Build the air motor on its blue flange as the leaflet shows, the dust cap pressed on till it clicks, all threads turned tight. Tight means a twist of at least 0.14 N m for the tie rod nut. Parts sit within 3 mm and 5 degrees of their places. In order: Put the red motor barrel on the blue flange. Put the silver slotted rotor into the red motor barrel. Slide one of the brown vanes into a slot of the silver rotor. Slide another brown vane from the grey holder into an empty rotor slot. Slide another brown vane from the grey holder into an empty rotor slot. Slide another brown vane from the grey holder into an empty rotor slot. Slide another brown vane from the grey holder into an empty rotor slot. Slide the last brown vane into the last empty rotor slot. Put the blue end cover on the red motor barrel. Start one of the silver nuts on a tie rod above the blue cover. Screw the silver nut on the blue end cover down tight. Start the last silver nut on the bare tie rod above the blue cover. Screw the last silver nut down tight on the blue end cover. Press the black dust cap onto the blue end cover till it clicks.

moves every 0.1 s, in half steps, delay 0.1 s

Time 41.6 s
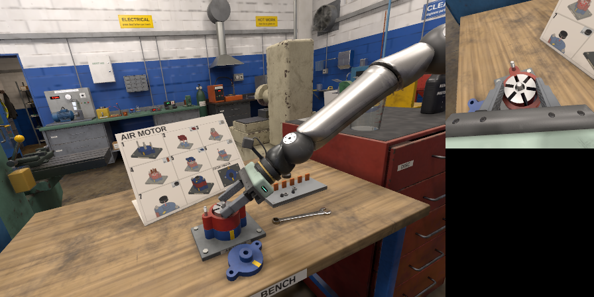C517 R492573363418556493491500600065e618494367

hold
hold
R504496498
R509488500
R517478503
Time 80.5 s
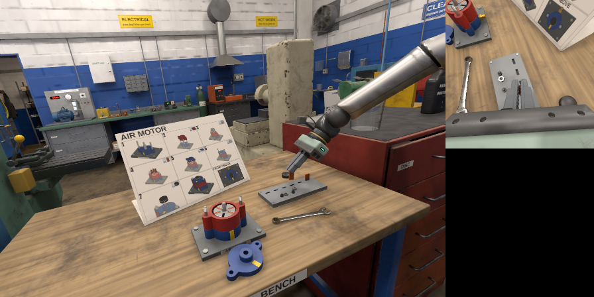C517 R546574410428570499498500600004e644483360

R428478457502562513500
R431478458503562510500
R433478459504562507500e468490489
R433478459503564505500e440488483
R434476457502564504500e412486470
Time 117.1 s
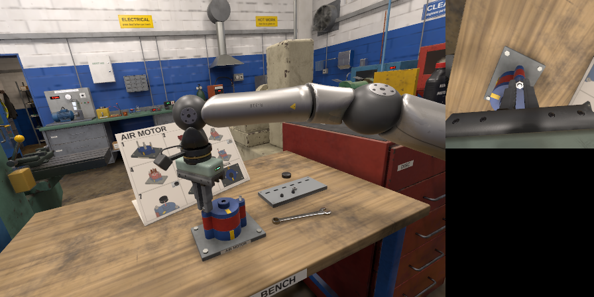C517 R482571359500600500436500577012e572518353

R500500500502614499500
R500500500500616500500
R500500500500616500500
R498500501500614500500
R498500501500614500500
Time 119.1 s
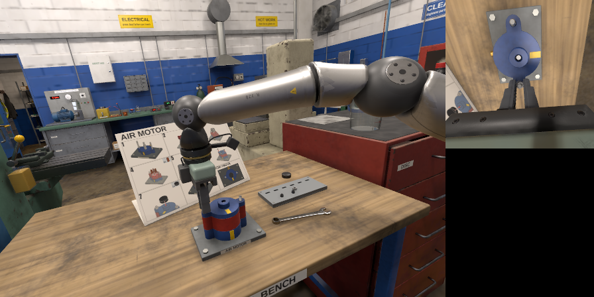C517 R482571359500600500536500407014e571508343

R501500502500500500500
hold
R501500497500492500500
R499500498500450500500
R500500500500406500500
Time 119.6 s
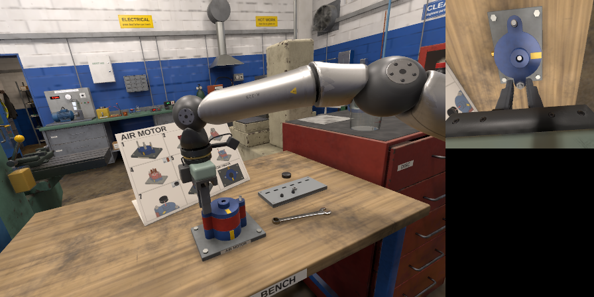C517 R482571359500600500543500410021e571509344

R501500502500386500500
R500500500500382500500
R500500500500382500500
R500500500500382500500
R500500500500382500500
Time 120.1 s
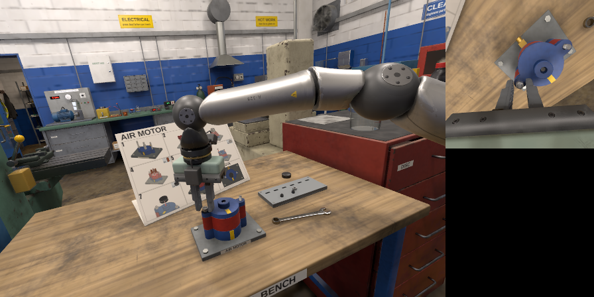C517 R482571360500600500600500495021e572512348

R500500500500382500500
R500500500500382500500
R499500498500384500500
R499500498500384500500
R500500500500382500500
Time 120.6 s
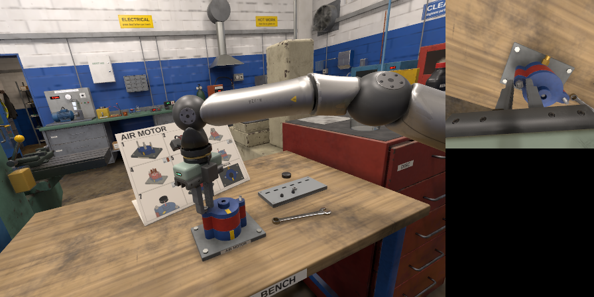C517 R482571359500600500538500593021e572515351

R501500502500382500500
R501500502500382500500
R500500500500382500500
R499500498500382500500
R500500500500382500500
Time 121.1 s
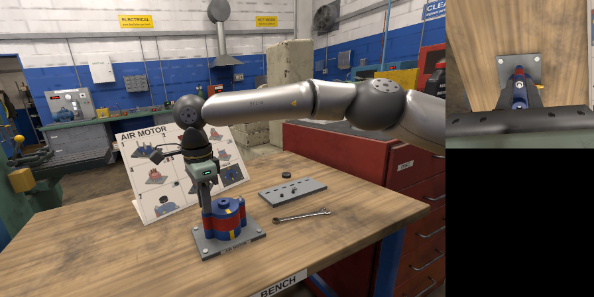C517 R482571359500600500433500574021e573518353

R500500500500384500500
R500500500500384500500
R500500500500382500500
R500500500500382500500
R500500500500386500500
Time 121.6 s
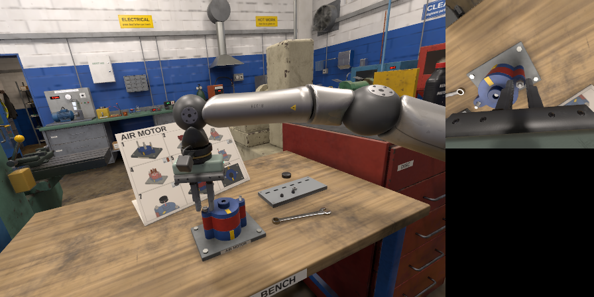C517 R482571359499600500404499472021e573521355

R500500500502398499500
R500500500501418497479
R500500500499454498500
hold
R500500500500498500500
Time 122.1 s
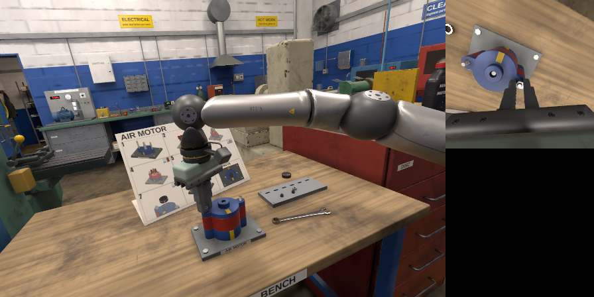C517 R482571359500600500437500422012e572523356

R500500500500508500500
R500500500500548500500e503502501
R500500500500592500500
R500500500500612500500
R500500500501614502500
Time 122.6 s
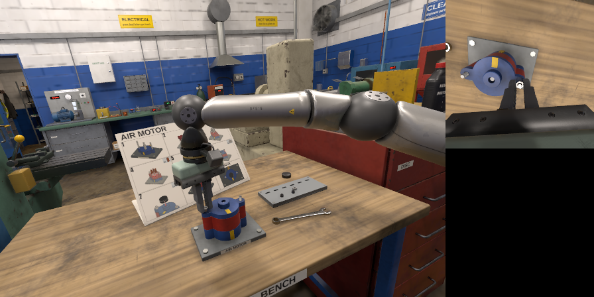C517 R482571359500600500405500469012e572522355

R500500500500614500500
R500500500500614500500
R500500500500614500500
R500500500500614500500
R500500500500614500500
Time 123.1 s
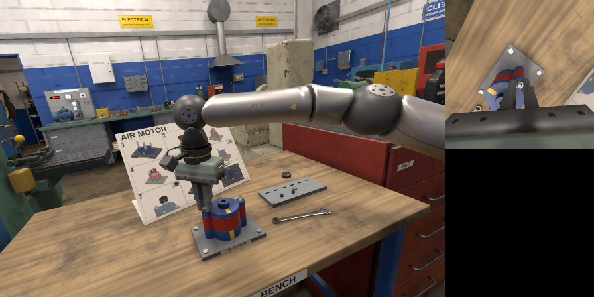C517 R482571359500600500421500562012e572519354

R500500500500614500500
R500500500502614499500
R500500500500614500500
R500500500500614500500
R500500500500614500500
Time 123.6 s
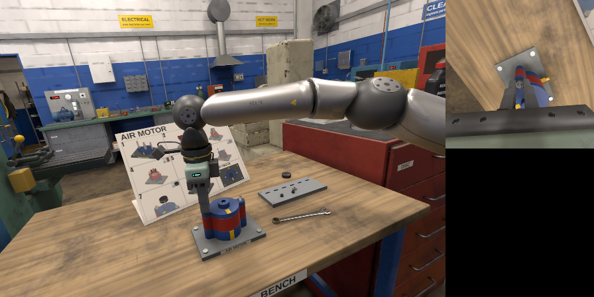C517 R482571359500600500518500598012e572515351

R500500500500614500500
R501500502500616500500
R501500502500616500500
R501500502500614500500
R501500502502614499500
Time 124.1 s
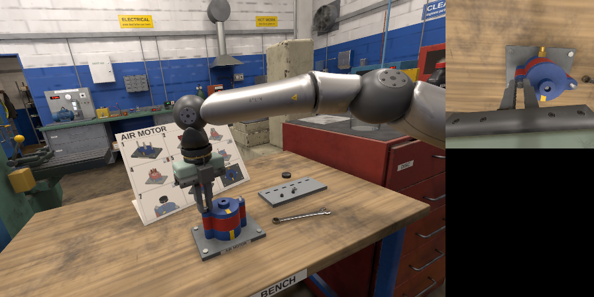C517 R482571359499600500596501529012e572512348

R501500502499614498500
R501500502499614498500
R501500502502614499500e498494492
R501500502502614499500
R501500502500606500500
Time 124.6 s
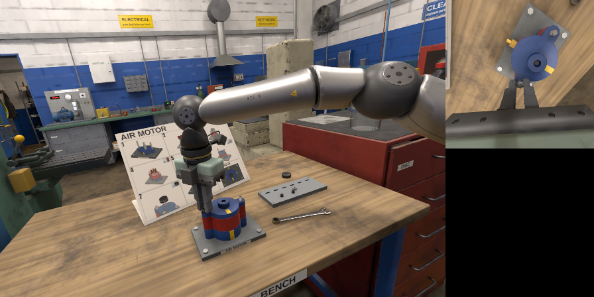C517 R482571359500600500570500429012e572510345

R501500502500566500500
R501500502500524500500
hold
hold
R501500502500498500510
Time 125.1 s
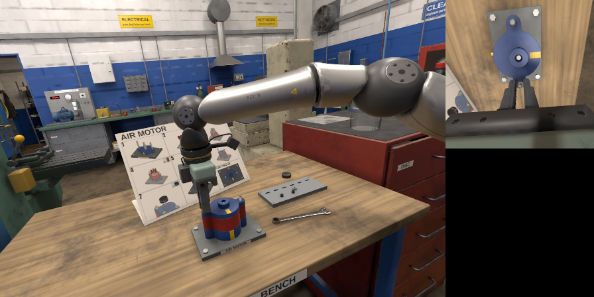C517 R482571359500600500536500407012e572509344

R501500502500498500509
hold
hold
R499500498500492500500
R499500498500450500500
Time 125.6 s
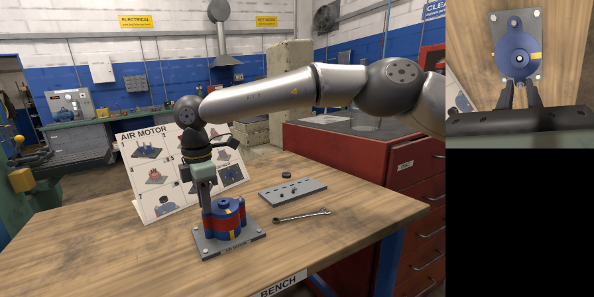C517 R482571360500600500538500408021e572509345

R500500500500406500500
R500502500500386500500
R500500500502384499500
R500500500502382499500
R500500500500382500500
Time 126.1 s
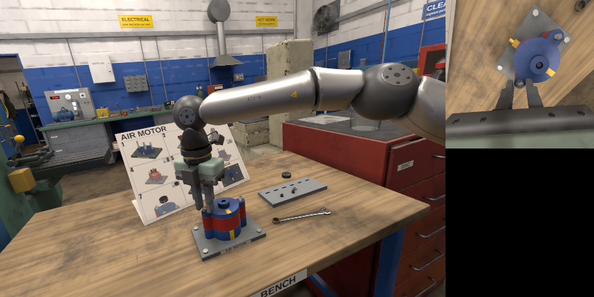C517 R482571359500600501599500485021e572512348

R500500500500382500500
R500500500500382500500
R500500500500382500500
R500500500500384500500
R500500500500384500500
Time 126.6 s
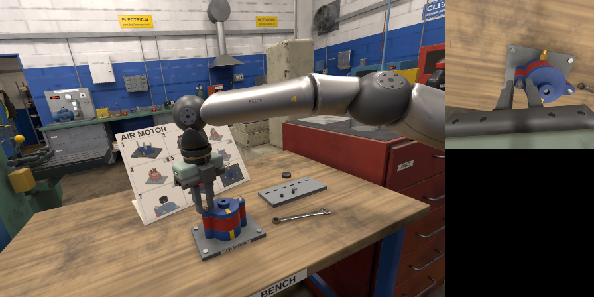C517 R482571360500600500566500575021e573515351

R500500500500382500500
R500500500500382500500
R500500500500382500500
R500502500499384498500
R500502500499384498500
